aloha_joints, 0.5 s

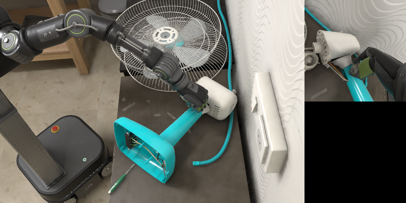R joints 116 35 -56 56 49 -36 -24, 397 -663 104, -12 4 -99, 54 -83 -10, 14, tips 16 30 113, 18 70 113, 6 50 69, -12 46 63, -26 44 58. Torso joints 709. Camera -128 -1172 1102, 34 51 -79, 72 -69 -13
[2.031, 0.610, -0.974, 0.986, 0.860, -0.622, -0.422, 0.16, 0.016, 0.030, 0.113, 0.018, 0.070, 0.113, 0.006, 0.050, 0.069, -0.012, 0.046, 0.063, -0.026, 0.044, 0.058, 0.709]

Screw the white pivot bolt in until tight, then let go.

[2.012, 0.604, -0.982, 0.975, 0.860, -0.631, -0.379, 0.04, 0.016, 0.040, 0.113, 0.019, 0.068, 0.113, 0.006, 0.050, 0.070, -0.012, 0.046, 0.064, -0.026, 0.044, 0.058, 0.709]
